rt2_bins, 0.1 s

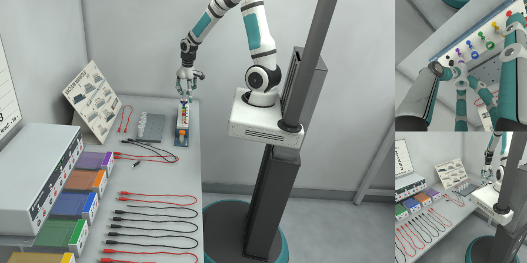R 427 -218 181, 2 -1 -100, 98 20 2, 15, tips 0 -14 144, 100 -33 140, 9 13 145, -9 13 145, -89 -29 145. Base. Camera 143 1178 843, 12 -84 -53, -98 -19 9

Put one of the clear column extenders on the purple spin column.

0 128 128 133 128 128 128 254 128 117 139 128 128 128 134 137 138 122 137 138 128 128 128 128 128 128
